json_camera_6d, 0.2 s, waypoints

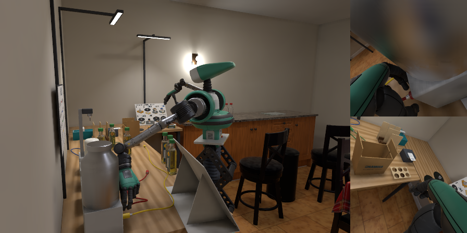R -40 -114 2069, -1 99 15, -92 -7 39, 96, tips 15 -12 123, 21 106 124, 4 106 125, -13 107 122, -28 104 102. L -203 355 930, -4 99 13, -50 -13 86, 33, tips 15 -24 124, 27 -71 125, 9 -72 125, -10 -41 59, -22 -40 54. Base. Camera 547, 1 -99 -15
{"right": {"position": [-0.040, -0.114, 2.069], "rotation": [-0.401, 0.132, -0.906, -0.916, -0.071, 0.395], "gripper": 0.096, "thumb": [0.015, -0.012, 0.123], "index": [0.021, 0.106, 0.124], "middle": [0.004, 0.106, 0.125], "ring": [-0.013, 0.107, 0.122], "little": [-0.028, 0.104, 0.102]}, "left": {"position": [-0.203, 0.355, 0.930], "rotation": [-0.867, 0.032, -0.498, -0.497, -0.130, 0.858], "gripper": 0.033, "thumb": [0.015, -0.024, 0.124], "index": [0.027, -0.071, 0.125], "middle": [0.009, -0.072, 0.125], "ring": [-0.010, -0.041, 0.059], "little": [-0.022, -0.040, 0.054]}, "base": [0.000, 0.000, 0.000]}

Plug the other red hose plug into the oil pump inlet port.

{"right": {"position": [-0.040, -0.114, 2.069], "rotation": [-0.401, 0.132, -0.906, -0.916, -0.072, 0.395], "gripper": 0.096, "thumb": [0.015, -0.012, 0.123], "index": [0.021, 0.106, 0.124], "middle": [0.004, 0.106, 0.125], "ring": [-0.013, 0.107, 0.122], "little": [-0.028, 0.104, 0.102]}, "left": {"position": [-0.202, 0.350, 0.930], "rotation": [-0.867, 0.032, -0.498, -0.497, -0.130, 0.858], "gripper": 0.032, "thumb": [0.015, -0.023, 0.124], "index": [0.024, -0.071, 0.125], "middle": [0.006, -0.070, 0.125], "ring": [-0.010, -0.040, 0.062], "little": [-0.021, -0.040, 0.057]}, "base": [0.000, 0.000, 0.000]}
